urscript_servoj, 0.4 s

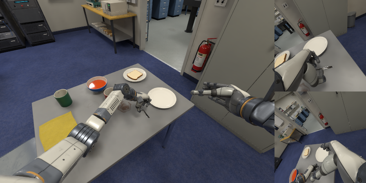R joints 35 76 -32 136 -136 51 -42, 468 -155 340, 49 80 -34, 75 -59 -30, 96, tips 15 -12 123, 21 106 124, 4 106 125, -13 107 122, -28 104 102. L joints 45 7 -25 52 48 -62 -24, 568 46 58, -12 -18 -98, -80 59 -1, 13, tips 17 -27 106, 18 -67 108, 6 -43 74, -10 -40 66, -21 -39 60. Torso joints 560. Camera 121 14 626, 71 12 -69, 17 -99 0
servoj([0.6128, 1.3197, -0.5571, 2.3704, -2.3765, 0.8873, -0.7364]) # right
rq_move(0) # right
set_thumb([0.015, -0.012, 0.123]) # right
set_index([0.021, 0.106, 0.124]) # right
set_middle([0.004, 0.106, 0.125]) # right
set_ring([-0.013, 0.107, 0.122]) # right
set_little([-0.028, 0.104, 0.102]) # right
servoj([0.7803, 0.1305, -0.4320, 0.9078, 0.8462, -1.0811, -0.4217]) # left
rq_move(220) # left
set_thumb([0.017, -0.027, 0.106]) # left
set_index([0.018, -0.067, 0.108]) # left
set_middle([0.006, -0.043, 0.074]) # left
set_ring([-0.010, -0.040, 0.066]) # left
set_little([-0.021, -0.039, 0.060]) # left
set_torso([0.560])

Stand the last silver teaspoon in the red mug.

servoj([0.7691, 0.0738, -0.5273, 0.8314, 0.7971, -0.9588, -0.6241]) # left
set_index([0.018, -0.066, 0.108]) # left
set_middle([0.006, -0.044, 0.074]) # left
